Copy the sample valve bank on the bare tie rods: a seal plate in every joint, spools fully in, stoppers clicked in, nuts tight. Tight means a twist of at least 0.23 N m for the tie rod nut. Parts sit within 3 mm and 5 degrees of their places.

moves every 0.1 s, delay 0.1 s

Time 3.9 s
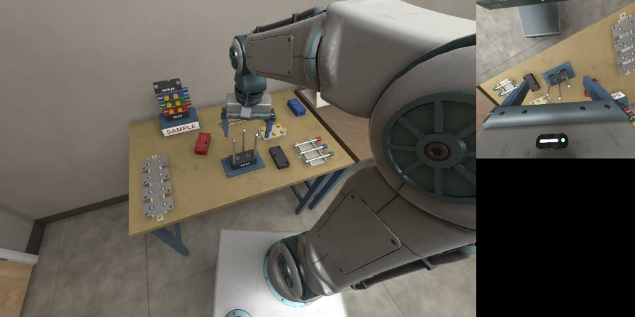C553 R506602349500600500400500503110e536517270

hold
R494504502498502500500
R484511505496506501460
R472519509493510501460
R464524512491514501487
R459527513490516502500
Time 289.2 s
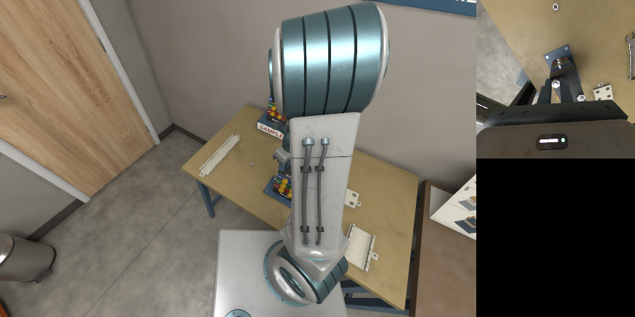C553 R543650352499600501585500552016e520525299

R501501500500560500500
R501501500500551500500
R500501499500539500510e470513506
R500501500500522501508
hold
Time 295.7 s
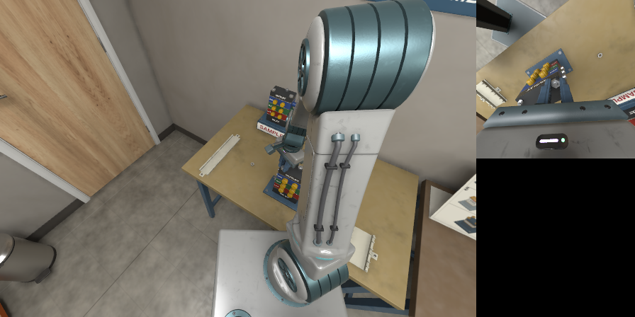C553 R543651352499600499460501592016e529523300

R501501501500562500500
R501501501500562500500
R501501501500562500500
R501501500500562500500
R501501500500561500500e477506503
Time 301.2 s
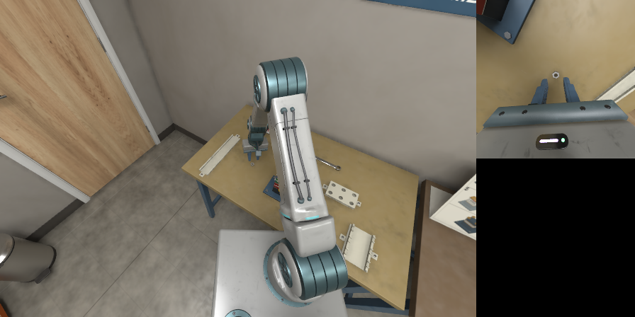C553 R518687389500600499402500481031e521555340

R498503502500494500500
R499501501500498500500
hold
hold
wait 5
R501510499
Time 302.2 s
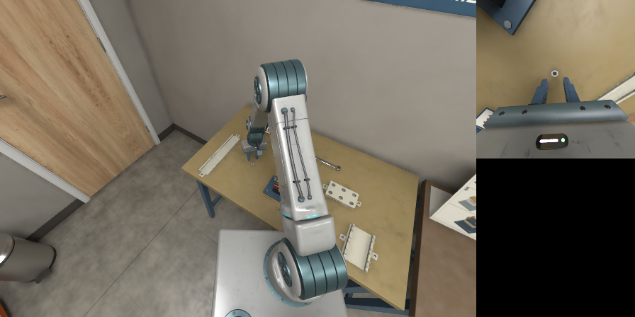C553 R518689391500600500404500474031e521556341

R502520499500499500500
R502525499
R501523499
R500519499
R500514500
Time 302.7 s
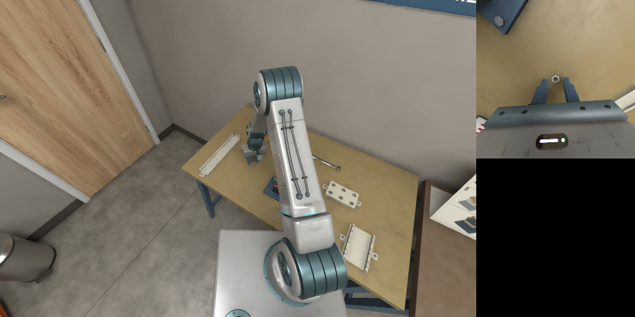C553 R518697390500600500404500473031e522562346

R501508500
hold
hold
R500499500500500500469
hold
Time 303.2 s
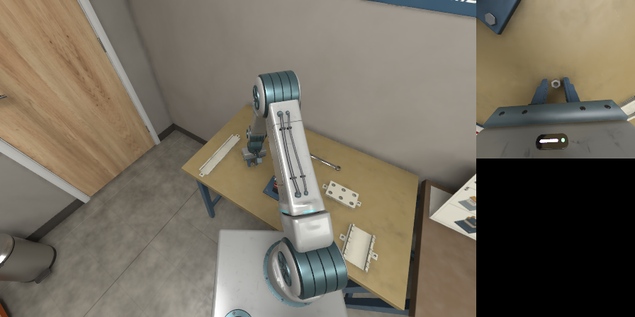C553 R518701390500600500404500473031e522565347

hold
hold
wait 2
R500488499500498500500
R501475498500494500500
R505462494500484500500
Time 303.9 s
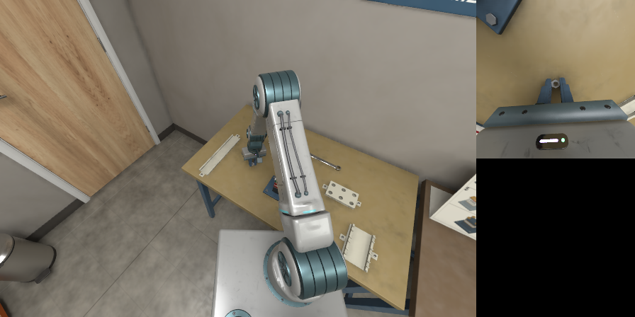C553 R518700390500600500404500472016e522564346

R509457490500474500500e514466478
R512455487500469500500
R513456484500468500500
R515458481500467500500
R518459480499467500500
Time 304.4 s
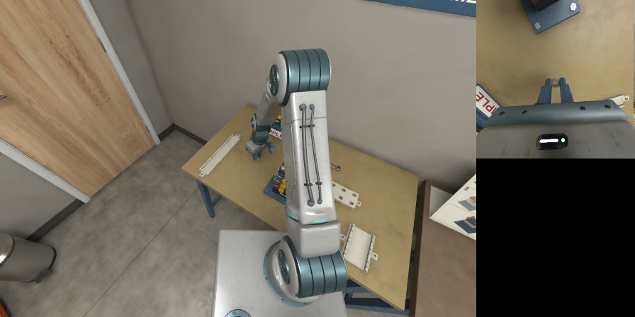C553 R523679385500600501425500434016e530547335

R519461478499468500500
R520462477500468500500
R521464475500467499500
R522465474500467499500
R523468473499468500500
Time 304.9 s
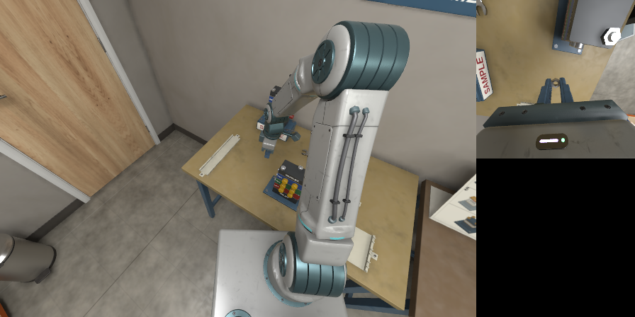C553 R532658373500600501474501403016e542532317

R525469472499468500500
R526472470499468500500
R526474469500467500500
R527477468500467500500
R528480467500467500500
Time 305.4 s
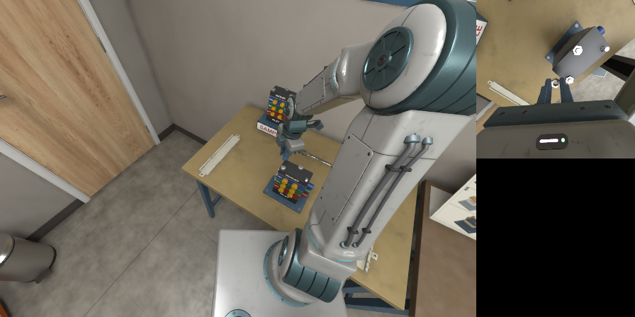C553 R545643359500600500531500405016e547522295

R529487466499468500500
R528495467499470499500
R524504472500473499500
R519511479500477500500
R512514487500483500500
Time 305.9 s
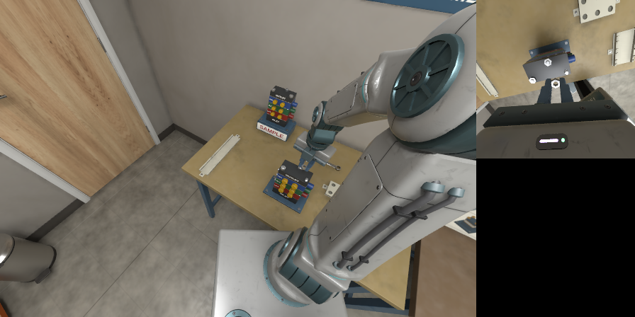C553 R559638342500600500576500435016e544518280

R507513492500489500500
R503507496500494500500
hold
hold
R500500501
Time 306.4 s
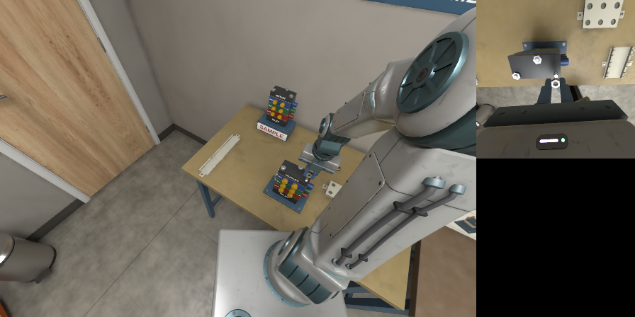C553 R563642338500600500586501450016e546518281

hold
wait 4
R501508501500500499500
R502515501
R502516501
R501512501
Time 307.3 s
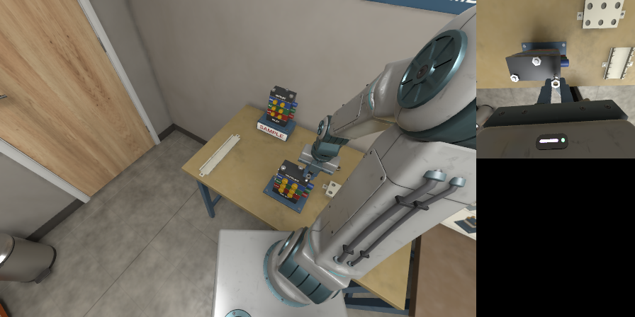C553 R563645338500600500586500450016e548519284

R500509500
R500508500
hold
R500502500
hold
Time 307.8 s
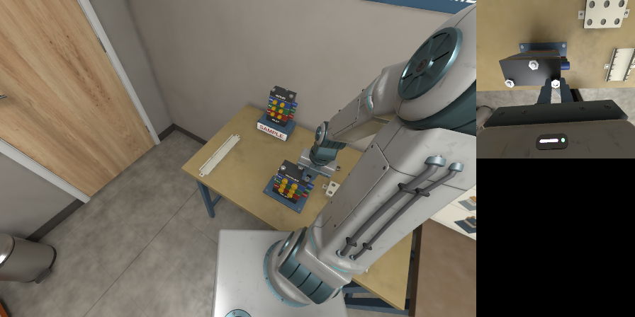C553 R563650339500600500586500450016e551520287

hold
R500502500500516500500
R500502500500534500500
R500502500500548500500
R500501500500555500500
R500501500500558500500
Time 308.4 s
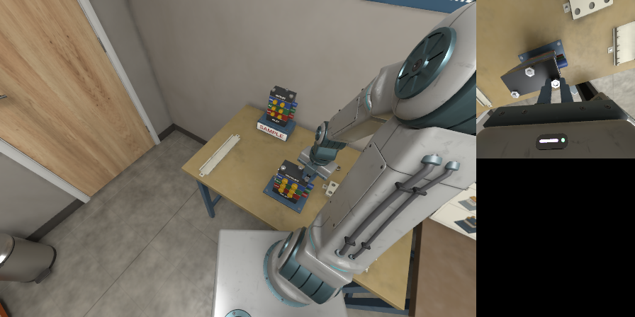C553 R563650339500600500567499426016e550520288

R500501500500559500500
R500501500500560500500
R500501500500560500500
R500501500500560500500
R499501500500559500500
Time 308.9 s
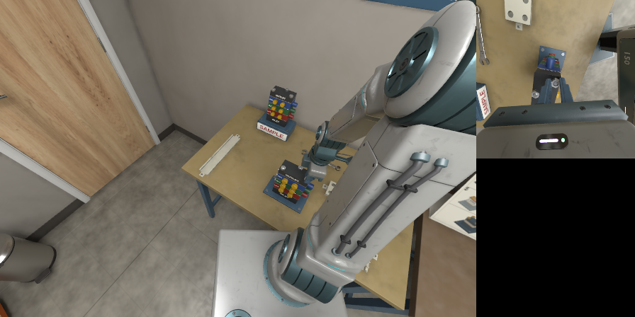C553 R564650338500600499462499408016e548520289

R499501501500559500500
R499501501500559500500
R499501501500560500500
R499501501500560500500
R500501501500559501500
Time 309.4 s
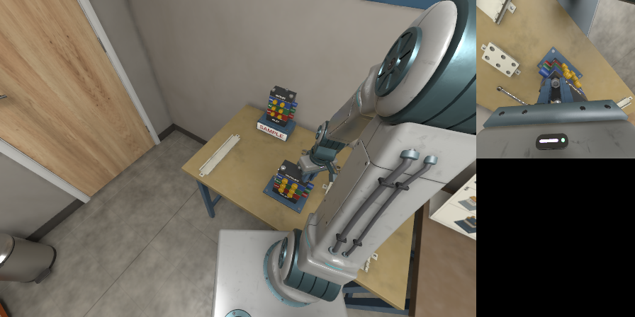C553 R563650338500600499401500487016e546520289

R500501501501559501500
R500501501500560500500
R500501501500560500500
R500501501500560500500
R500501501500559500500
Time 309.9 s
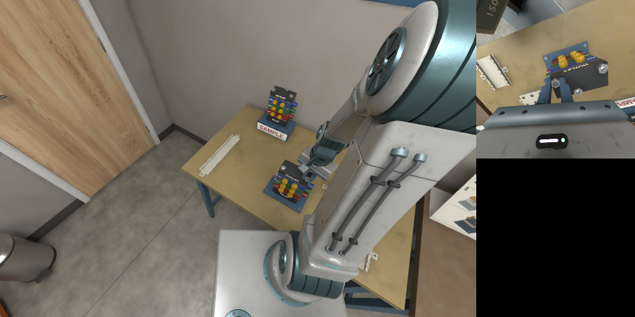C553 R563650338499600500439500579016e543520290

R500501501501559500500
R500501501501560500500
R500501501500560501500
R500501501500559501500
R500500501500559500500
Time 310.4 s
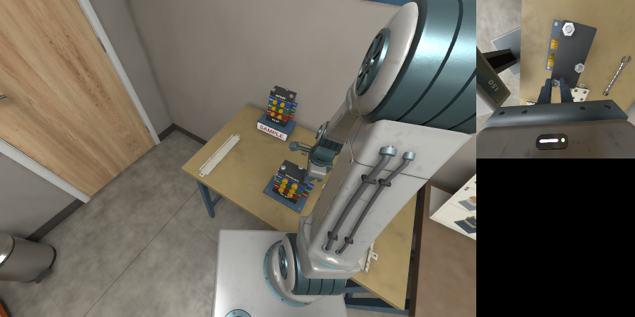C553 R563650338500600500539500592016e541520291

R500500501500559500500
R500500501500559500500
R500500500500558500500
R500500500500549500500
R500500500500537500510
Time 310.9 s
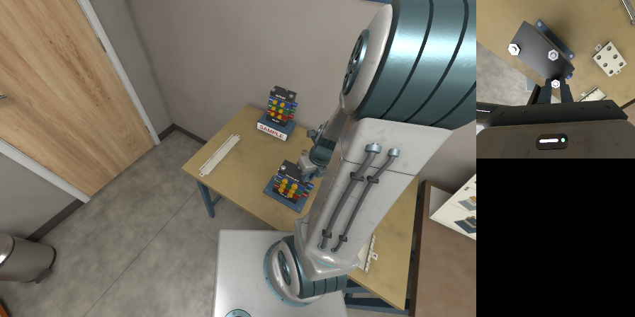C553 R563650338501600500599499513016e538520292

R500500500500520500508
hold
R500500500500501500500
hold
hold
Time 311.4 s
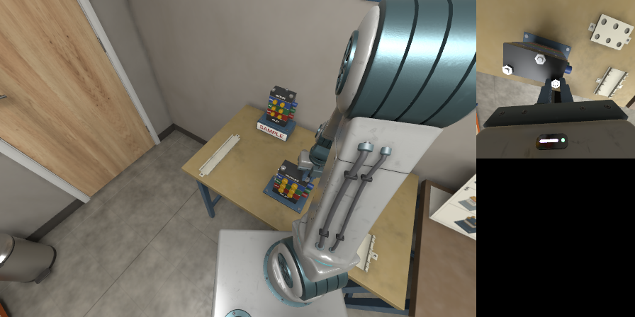C553 R563650338501600500598499479024e537521292

hold
hold
R500500500500483500500
R500500500500466500500
R500500500500452500500
R499500500500444500500
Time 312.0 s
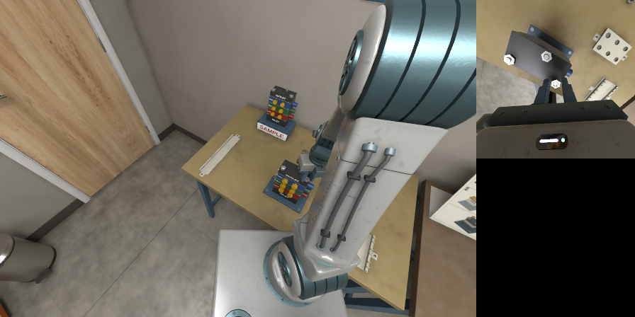C553 R563650338501600500600499510024e537521292

R499500500500441500500
R500500500500440500500
R500500500500440500500
R500500500500440500500
R500500500500440500500
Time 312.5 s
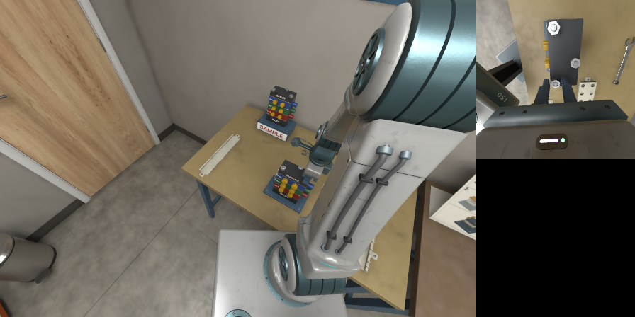C553 R563650338500600501541499591024e540520291

R500500500500440500500
R500500500500440500500
R500500499500440500500
R501500499500440500500
R501500500500440500500
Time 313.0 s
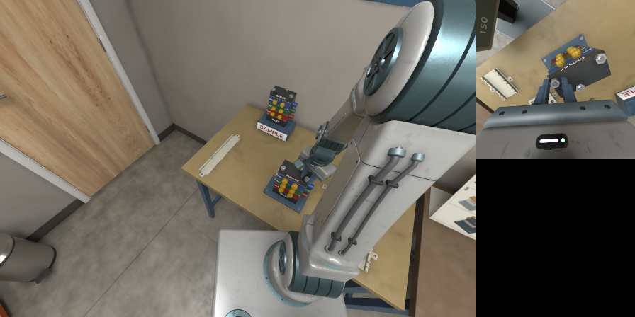C553 R563650338499600500440499580024e543520290

R501500500500440500500
R500500500500440500500
R500500500500440500500
R500500500500440499500
R500500500500440499500
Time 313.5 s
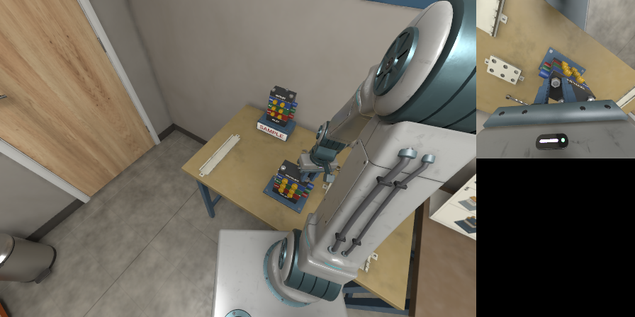C553 R563650338499600500401499485024e546520290

R500500500500440500500
R500500500500440500500
R501500500500440500500
R500499500500440500500
R500500500500442500500
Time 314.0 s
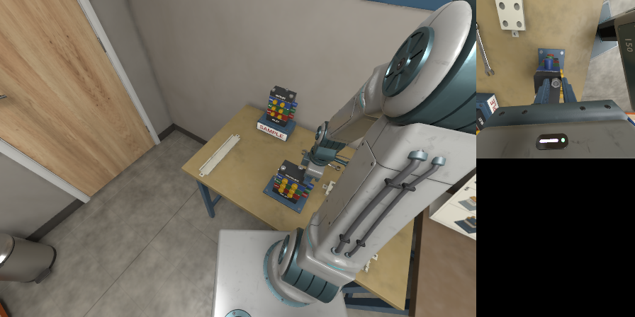C553 R563650338500600499465499406024e548520289

R500500500500451499500
R500500500500463500476
R500500500500479500500
hold
hold
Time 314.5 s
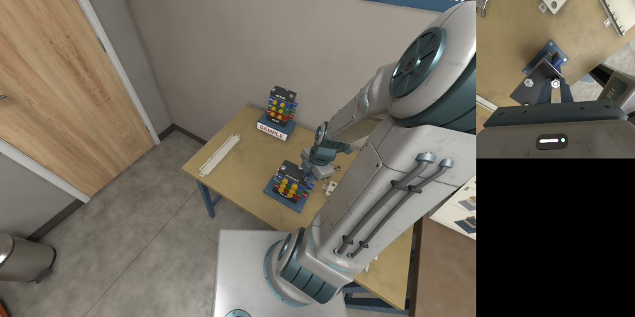C553 R563650338501600499531499405016e549520288

hold
hold
R500500500500517500500
R500500500500534500500
R500500500500548500500
R500500500500555500500
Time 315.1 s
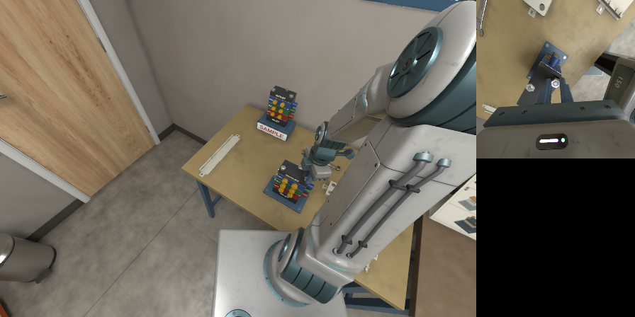C553 R563650338500600499500499400016e548520288

R500500500500559500500
R500500500500560500500
R500500500500560500500
R500500500500560500500
R500500500500560500500
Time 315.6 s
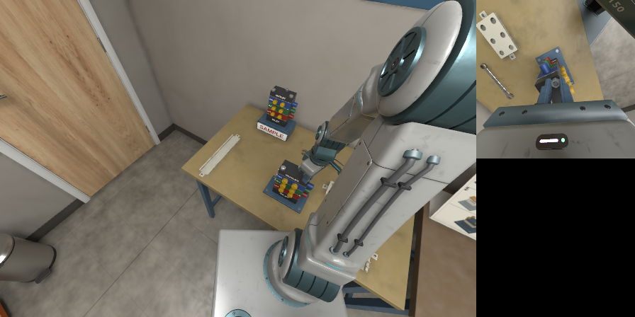C553 R563650338500600499413499450016e547520289

R500500501500560500500
R500500501500560500500
R500500501500560500500
R500500501500560500500
R499500501500560500500
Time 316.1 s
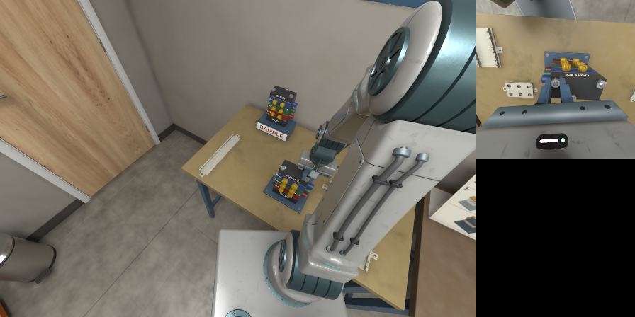C553 R563650338500600499415500552016e544520290

R500500501501560500500
R500500501501560501500
R500500501500560501500
R500500501500560500500
R500500501500560500500
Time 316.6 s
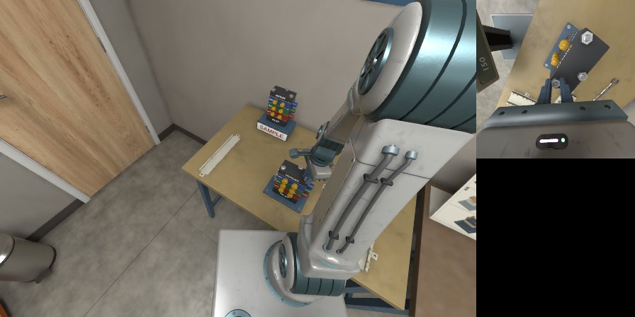C553 R563650338499600500505500600016e542520291

R500500501500560500500
R500500501500560500500
R500500501500560500500
R500500501500560500500
R500500501500558500500
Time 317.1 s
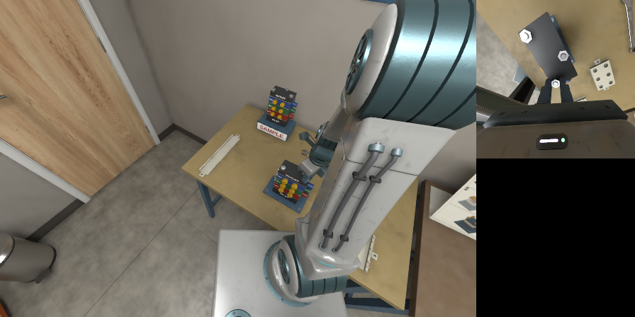C553 R563650338500600500590500544016e539520292

R500500501500549500500
R500500501501537500510
R500500501501521500508
R500500500500508500500
hold
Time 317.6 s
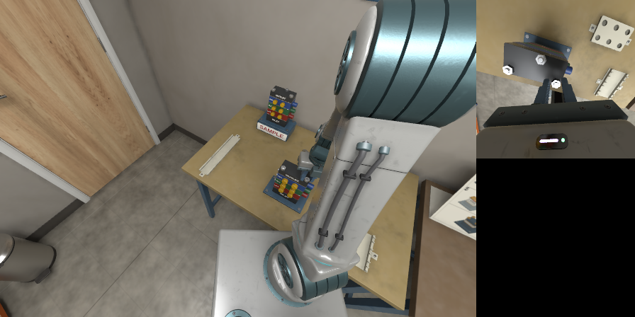C553 R563650339501600501598499479024e536521293

hold
hold
R500500499500483500500
R500500500500465500500
R500500500500452500500
R500500500500445500500
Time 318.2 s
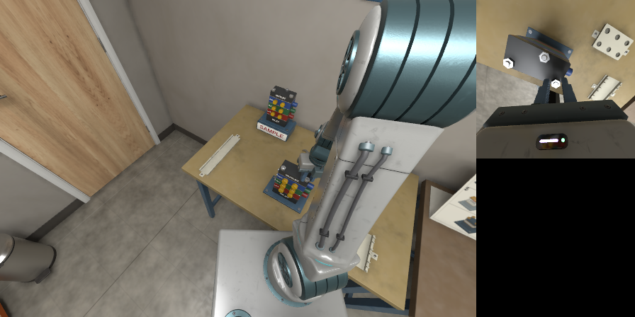C553 R563650338501600501600499502024e537521292

R500500500500441500500
R500500500500440500500
R500500500500440500500
R500500499500440500500
R500500499500440500500
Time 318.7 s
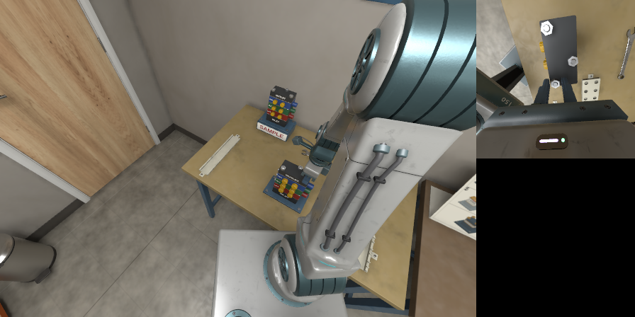C553 R563650338500600500550500586024e540520291

R500500500500440500500
R500500500500440500500
R500500500500440500500
R500500499500440500500
R500500500500440500500
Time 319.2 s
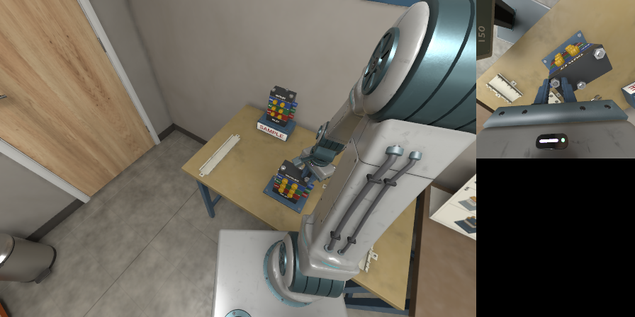C553 R563651338499600500448500586024e543520291

R500500500500440500500
R500500500500440500500
R501500500500440500500
R501500500500440500500
R500500500500440500500
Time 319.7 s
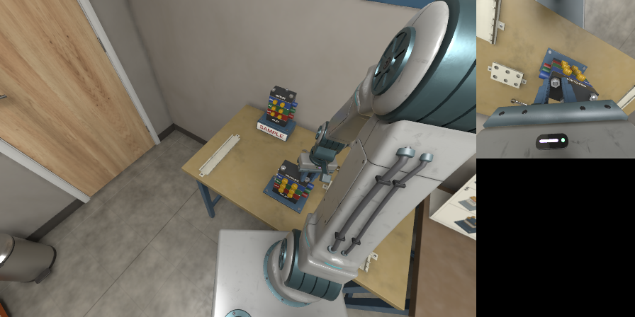C553 R563650338499600499400499496024e546520290

R500500500500440500500
R500499500500440500500
R501500500500440500500
R500500500501440500500
R500500500501442500500
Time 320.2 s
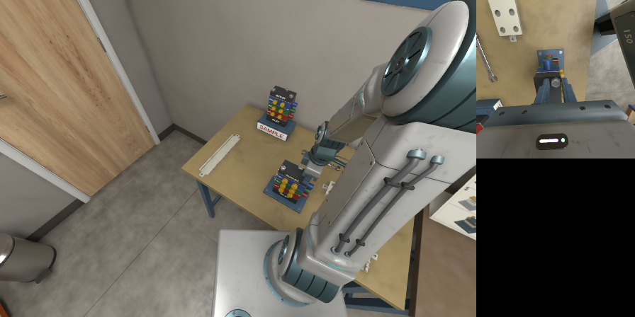C553 R563650338500600499456499410024e548520289

R500500500500451499500
R500500500500463499476
R500500500500479500500
hold
hold
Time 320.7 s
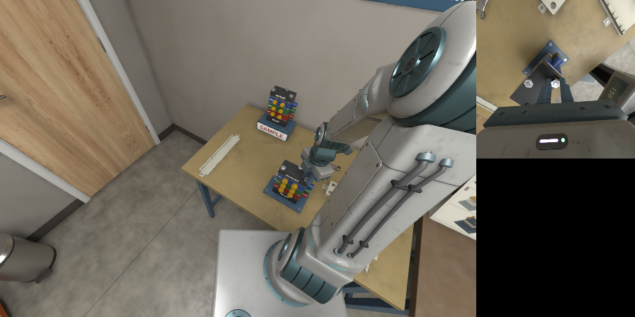C553 R563651338501600500530499405016e549520289

hold
hold
R500500500500517500500
R500500500500534500500
R500500500500548500500
R500500500500555500500
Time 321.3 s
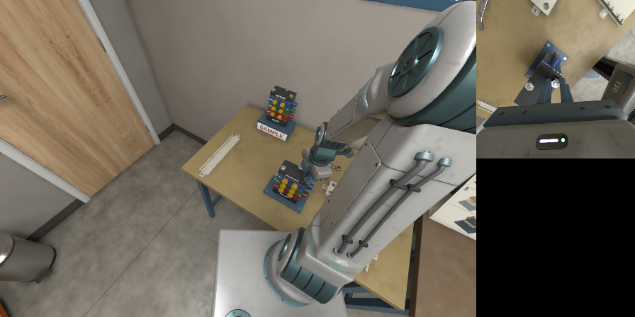C553 R563651338501600499508499400016e549520289

R500500500500559500500
R500500500500560500500
R500500500500560500500
R500500501501560500500
R500500501501560500500
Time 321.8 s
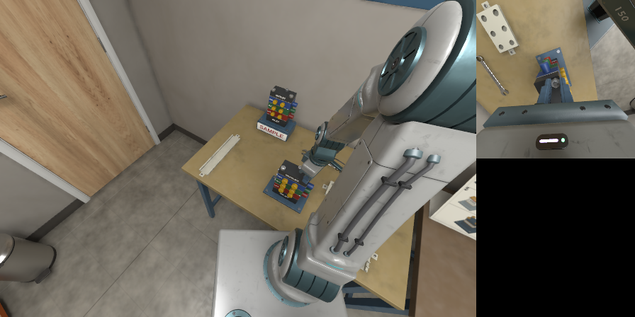C553 R563651338500600499419499442016e547520290

R500500501501560500500
R500500501500560500500
R500500501500560500500
R500500501501560500500
R500500501501560500500
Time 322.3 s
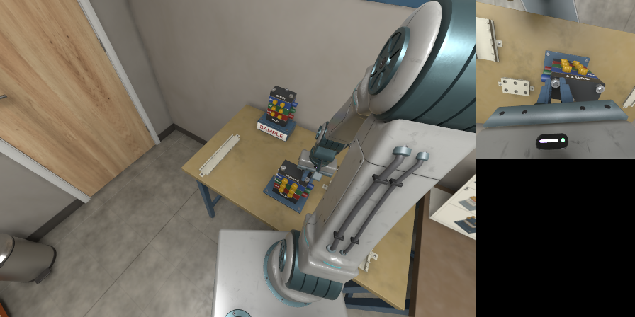C553 R563651338499600499410500543016e544520291

R500500501501560500500
R500500501500560500500
R500500501500560501500
R500500501501560500500
R500500501501560500500
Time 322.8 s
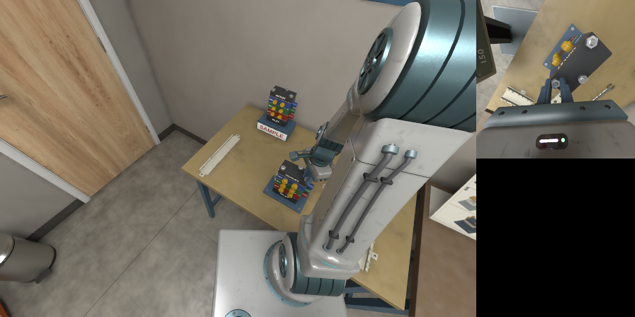C553 R563651338500600500494500600016e542520291

R500500501500560500500
R500500501500560500500
R500500501500560500500
R500500501500560500500
R500500501500558500500
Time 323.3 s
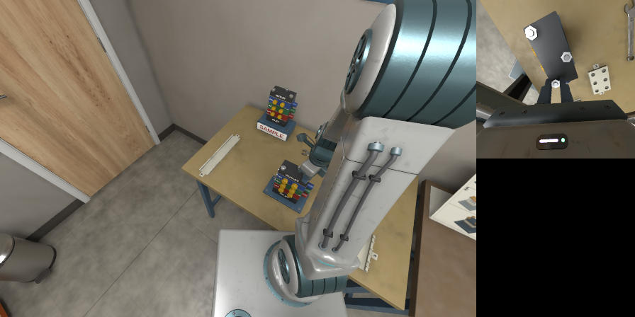C553 R563651338500600500585500553016e539521292

R500500501500549500500
R500500501500537500510
R500500501500521500508
R500500500500508500500
hold
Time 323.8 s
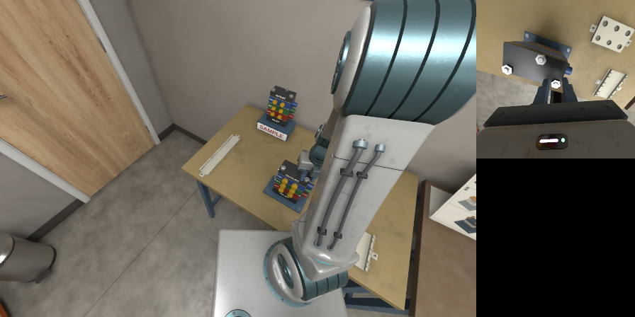C553 R563651339501600500598499480024e536521294

hold
hold
R500500500500483500500
R500500500500466500500
R500500500500452500500
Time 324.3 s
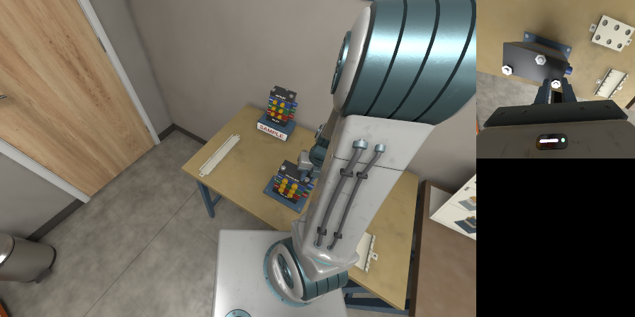C553 R563651339501600500599499487024e536521293

R499500500500444500500
R499500500501440500500
R500500499501440500500
R500499499500440500500
R500499500500440500500
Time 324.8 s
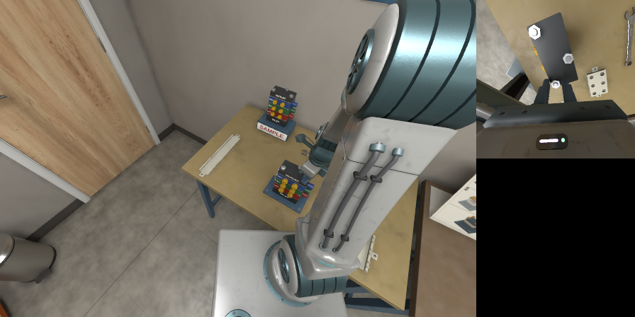C553 R563651338500600501567499574024e540520292

R500500500500440500500
R500500500500440500500
R500500500500440499500
R500500500500440500500
R500500499500440500500
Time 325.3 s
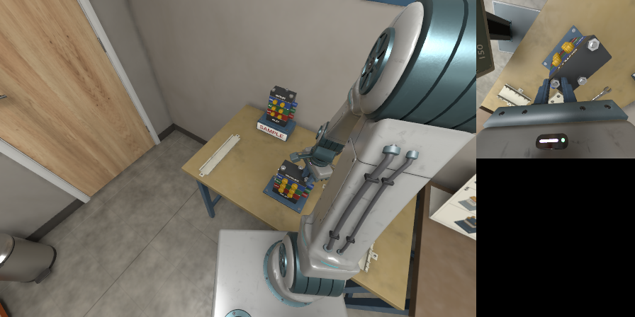C553 R563651338499600500478499597024e542520291

R501500500500440500500
R501500500500441500500
R501500500500441500500
R500500500500440500500
R500500499500440499500
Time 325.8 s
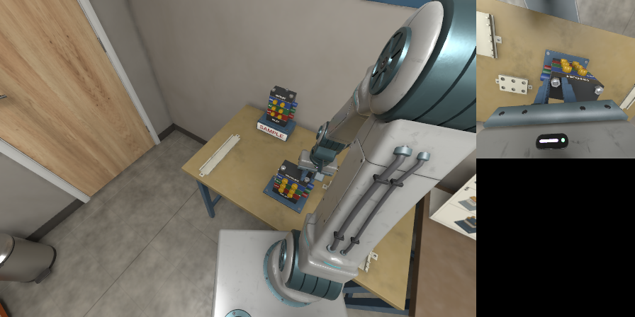C553 R563651338499600500402499518024e545520290

R500500500500440499500
R501500500500440500500
R501500500500440500500
R501500500500440500500
R500500500500440500500
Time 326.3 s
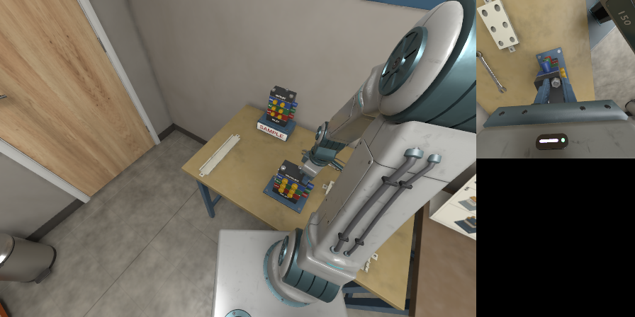C553 R564651338500600499437499422024e547520290

R500500500500442500500
R500500500500451500500
R500500500500463500476
R500500500500479500500
hold
